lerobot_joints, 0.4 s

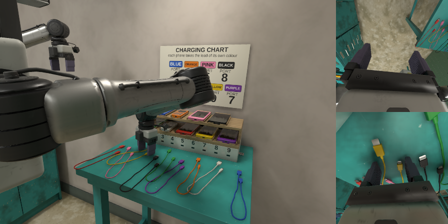R joints 95 18 -116 93 94 -65 84, 522 -52 16, 0 0 -100, -20 -98 0, 59. L joints 128 68 -97 112 114 -110 57, 400 366 358, 0 0 -100, 16 -99 -1, 94. Torso joints 247. Base. Camera -54 -552 383, 80 54 -24, 56 -82 3
{"right_j1.pos": 95.2, "right_j2.pos": 18.2, "right_j3.pos": -116.4, "right_j4.pos": 92.9, "right_j5.pos": 94.0, "right_j6.pos": -65.3, "right_j7.pos": 84.5, "right_grip.pos": 63, "left_j1.pos": 127.6, "left_j2.pos": 67.8, "left_j3.pos": -96.8, "left_j4.pos": 112.1, "left_j5.pos": 114.4, "left_j6.pos": -110.5, "left_j7.pos": 57.0, "left_grip.pos": 100, "t1.pos": 247.1, "forward.pos": 0.0, "left.pos": 0.0, "turn_left.pos": 0.0}

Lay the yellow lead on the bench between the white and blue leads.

{"right_j1.pos": 94.8, "right_j2.pos": 18.0, "right_j3.pos": -116.5, "right_j4.pos": 92.7, "right_j5.pos": 93.6, "right_j6.pos": -65.0, "right_j7.pos": 84.9, "right_grip.pos": 20, "left_j1.pos": 127.6, "left_j2.pos": 67.8, "left_j3.pos": -96.8, "left_j4.pos": 112.1, "left_j5.pos": 114.4, "left_j6.pos": -110.5, "left_j7.pos": 57.0, "left_grip.pos": 100, "t1.pos": 247.3, "forward.pos": -0.1, "left.pos": 0.0, "turn_left.pos": 0.0}
